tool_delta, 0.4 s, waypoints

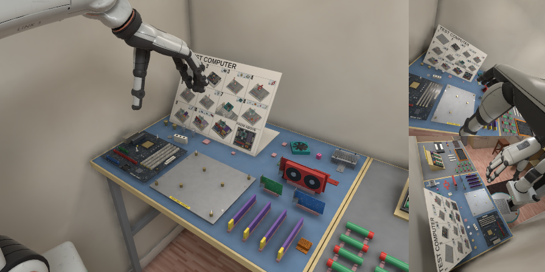R -110 334 699, 0 100 0, 79 -1 61, 136, tips 21 -16 175, 30 148 177, 6 149 178, -18 150 173, -40 147 146. Base. Camera 667, -2 56 83, 100 4 0

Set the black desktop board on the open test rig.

R501504502501500500500t500500500i500500500r500500500 B502500500
